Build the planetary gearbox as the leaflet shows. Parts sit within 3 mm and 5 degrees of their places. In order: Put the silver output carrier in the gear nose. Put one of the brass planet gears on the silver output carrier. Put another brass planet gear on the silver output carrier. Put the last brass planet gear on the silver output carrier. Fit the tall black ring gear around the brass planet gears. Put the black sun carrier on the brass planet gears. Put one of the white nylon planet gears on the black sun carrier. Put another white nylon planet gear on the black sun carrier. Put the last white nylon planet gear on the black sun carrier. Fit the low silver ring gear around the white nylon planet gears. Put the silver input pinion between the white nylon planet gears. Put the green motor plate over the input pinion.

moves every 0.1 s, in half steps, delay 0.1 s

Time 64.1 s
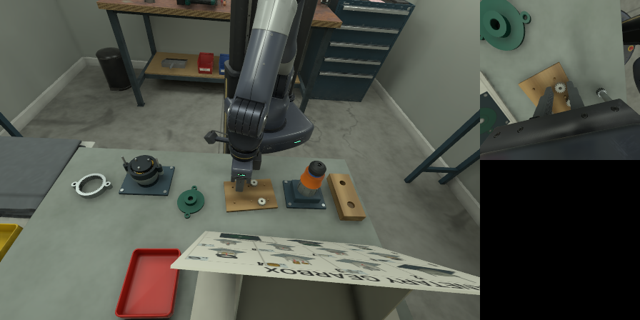C549 R510629334500600500506500600029e525503383

R499506501
hold
R501500501
hold
R500500500500500500494
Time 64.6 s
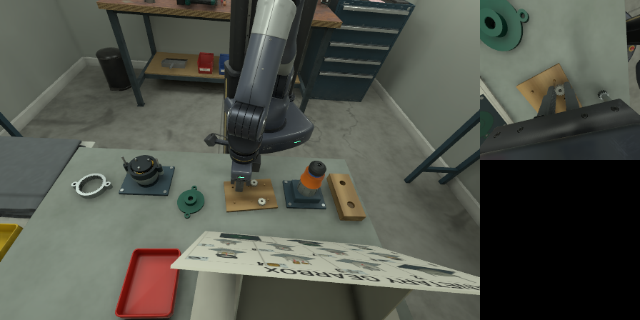C549 R510631334500600500506500600019e525504382

hold
hold
R500484500
R497464500
R485428502
R466402504500502500500
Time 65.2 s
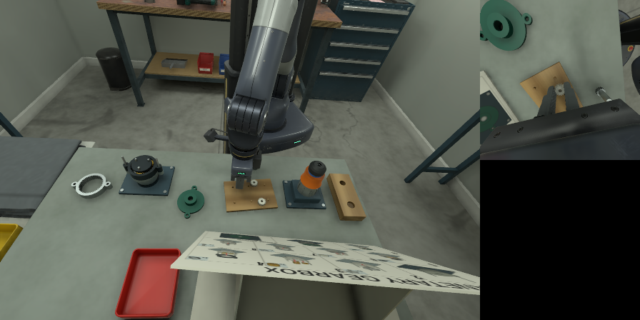C549 R510625334500600500506500600019e526503385

R432402509500504500500
R401418510500506500500
R379440511501508501500
R367460511501510501500
R365476512501508501500
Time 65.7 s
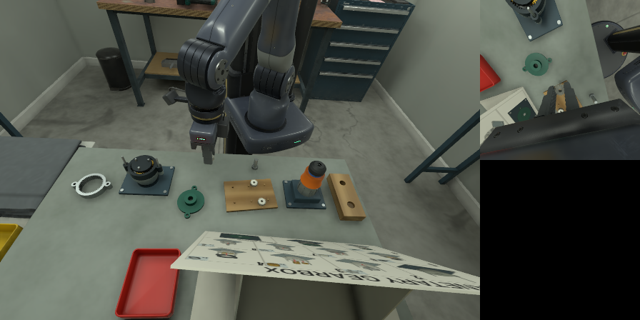C549 R486604336500600500511500599019e525500397

R360484513501508501500
R360494513501506501500
R366502513499504501500
R393508510499504501500
R420512508
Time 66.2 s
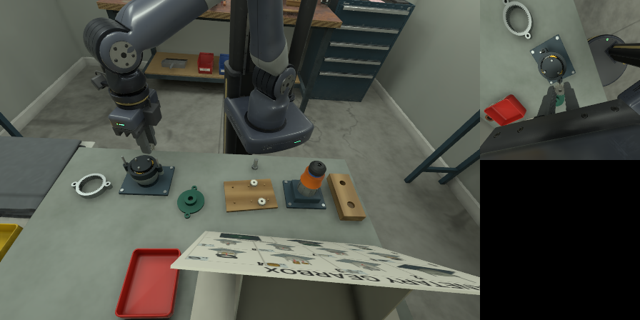C549 R448601339501600499517500598019e505506389

R453512503501500501500
R479510502
R493504502
R497502500
hold
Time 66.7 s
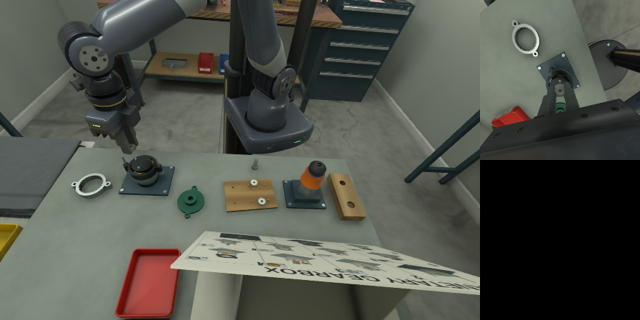C549 R441603339500600500517500598019e501508387

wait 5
R503498503
hold
hold
R501500499
R501502499
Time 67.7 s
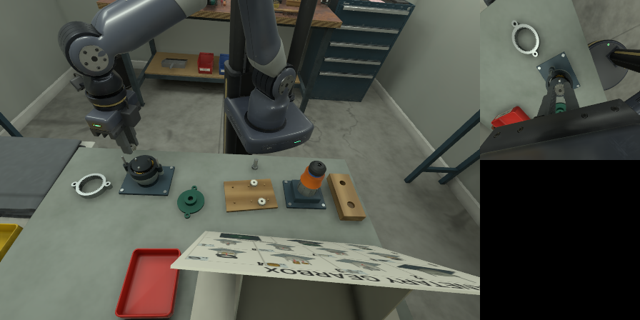C549 R441603339500600500517500598019e501508387

R500516500
R500532500
R500540500
R501536499
R503528500
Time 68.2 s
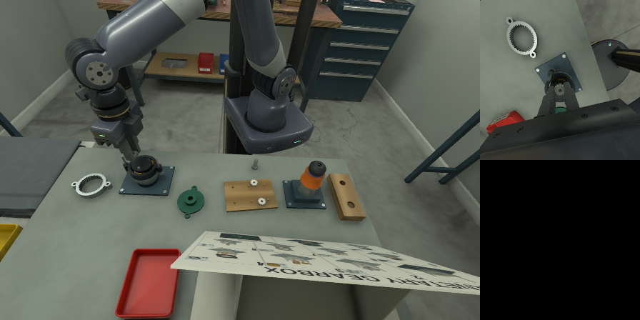C549 R441610339500600500517500598019e499510386

R501520501
R500510500
hold
hold
hold
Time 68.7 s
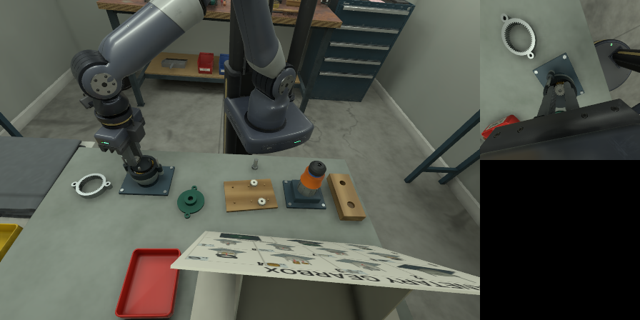C549 R441614339500600500517500598019e497511384

R501500501500500500510
R501500501500500500508
hold
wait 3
R501480501
R506460500
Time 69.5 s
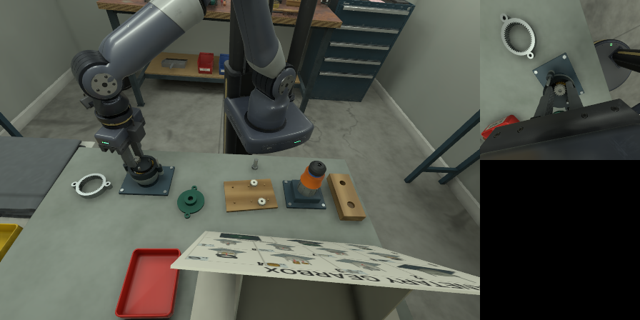C549 R441614339500600500517500598027e497511384

R531454499500496500503
R562460497500490500500
R596474496500480500500
R616492495500470500500
R627504494500458500500
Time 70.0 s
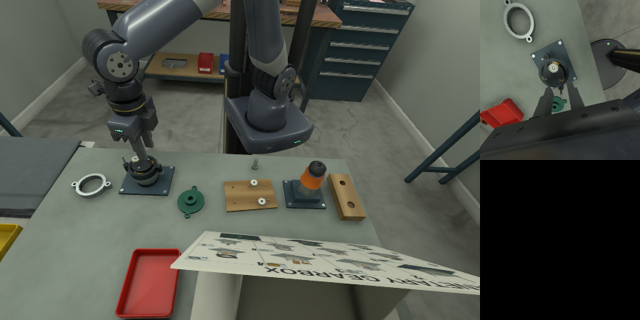C549 R453605339500600500509500600030e507505389

R627510494500452500500
R627518494500448500500
R627524494500446497500
R626530493500450497500
R622536495500456500500
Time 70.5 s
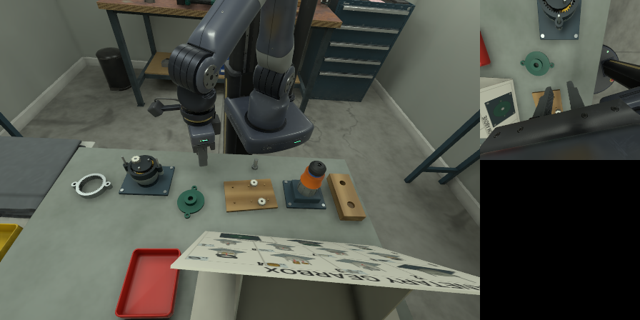C549 R488608338499600500465500594030e524500396

R619544495500466500500
R606548494500478497500
R578546495
R551538498
R527524497
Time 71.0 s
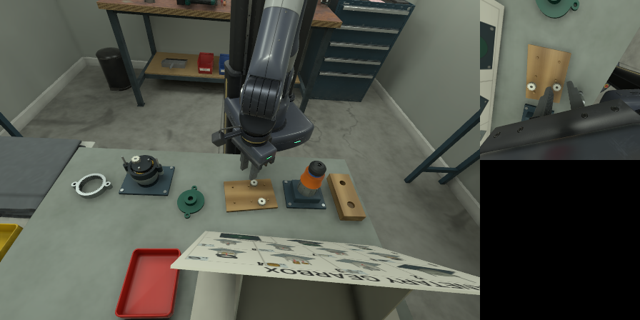C549 R518621337499600500441499581030e530500392

R513512498
R506506500
hold
hold
hold
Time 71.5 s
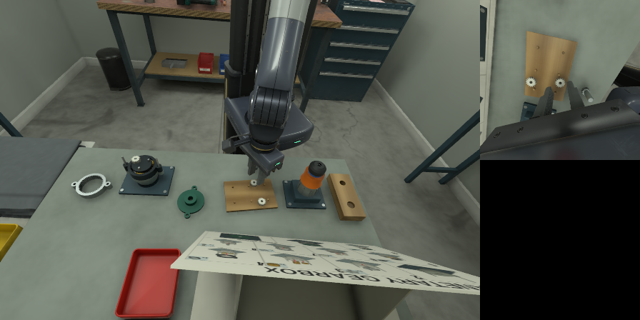C549 R521624337500600500441500581030e530501391

hold
hold
R497500500
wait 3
R499512499
R499524499
R499528501
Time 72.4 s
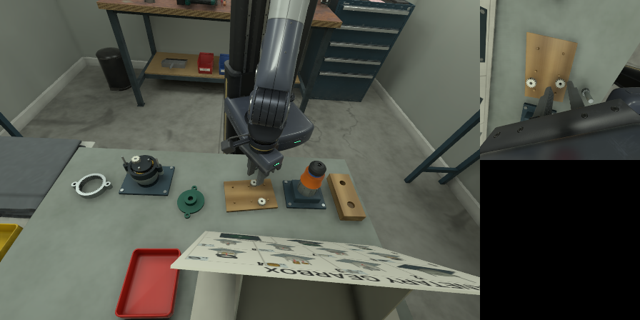C549 R521625337500600500441500581030e530501389

R499524501
R500520500
R500512500500500500483
hold
R500502500
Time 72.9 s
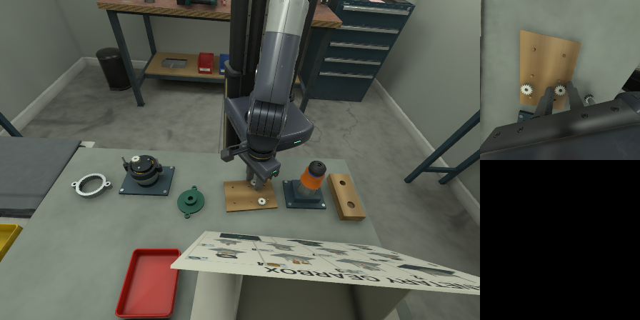C549 R521631337500600500441500581024e529503384

R500500500
hold
hold
R500484500
R497464500
R487434502
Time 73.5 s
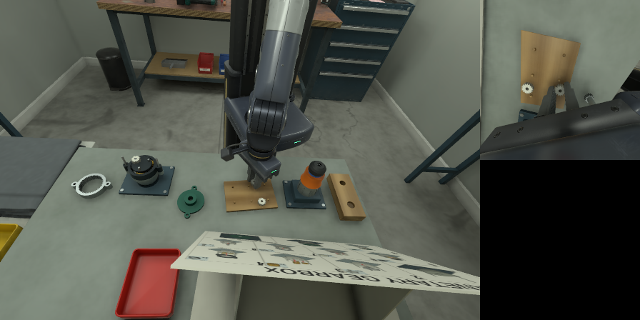C549 R521628337500600500441500581018e529502385

R473412503500502500500
R444406505500506500500
R414420505500510500500
R394440506501512501500
R384458505501514501500
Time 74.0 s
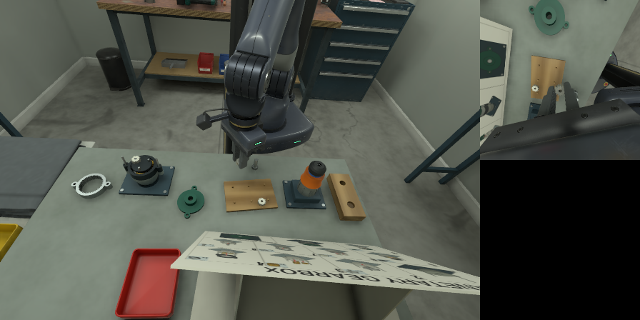C549 R506607337501600499446501584018e530498400

R378472505501514501500
R374482507501514501500
R374490507500512503500
R377496507499510501500
R377500507500508500500
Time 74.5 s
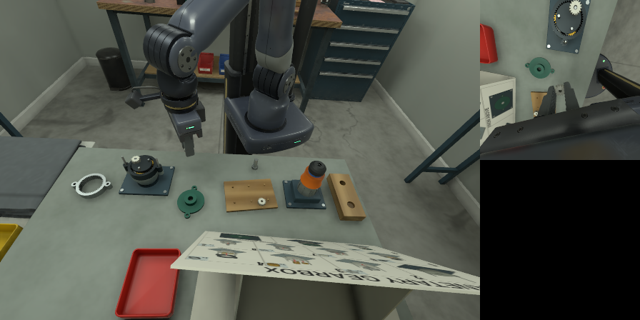C549 R473601338500600500456500590018e521500396

R388506506501506501500
R413512507
R445512504
R469508501
R486506501
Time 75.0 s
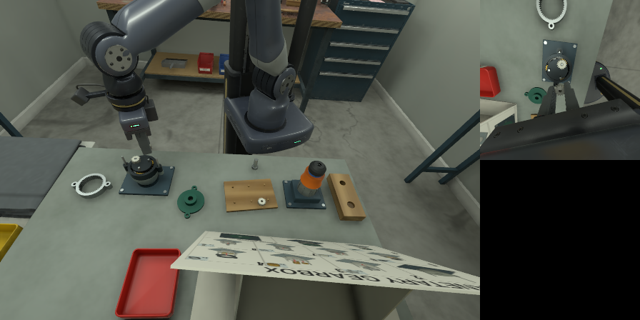C549 R450603339500600500459500591018e507505389

hold
R500502500
hold
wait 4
R504498501
hold
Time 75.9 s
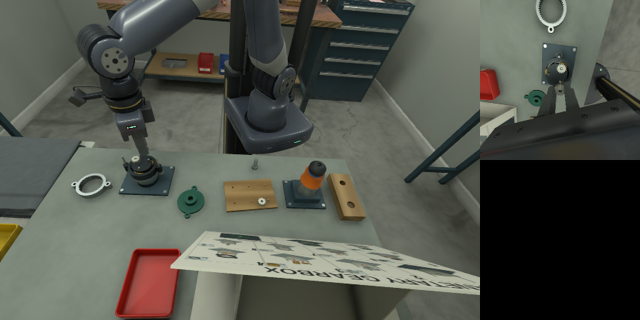C549 R449603339500600500460500591018e505506389

hold
R500500500
hold
R500502500
R500518500
R501534501
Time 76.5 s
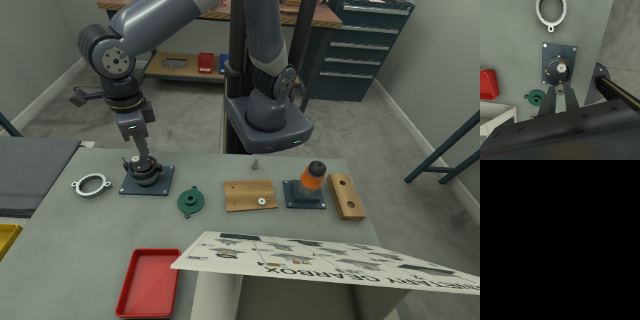C549 R449604339500600500460500591018e505506389

R500538500
R500534500
R503530500
R503520500
R501510501
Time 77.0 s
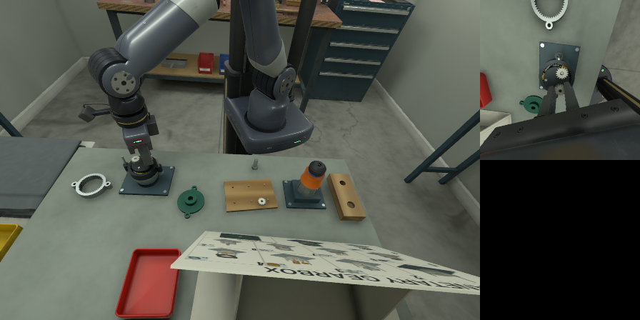C549 R449613339500600500459500591018e502508386

hold
hold
hold
R500498500500500500510
R500498500500500500508
hold
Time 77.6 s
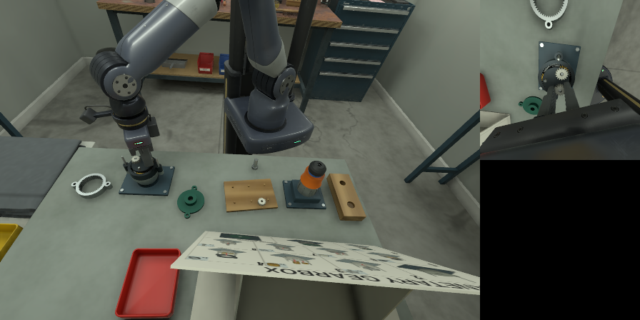C549 R449614339500600500459500591021e502509386

hold
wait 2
R501480501
R506462500500500500503
R531456493500502500500
R557460485500506500500
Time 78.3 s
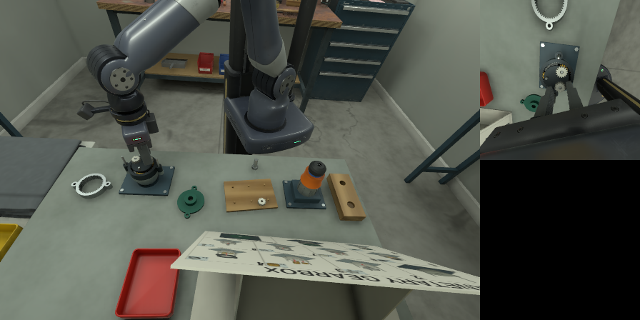C549 R450610339500600500460500591027e503507387

R590476479500512500500
R612492472500520500500
R623504469500526500500
R623512469500530500500
R623518472499532499500
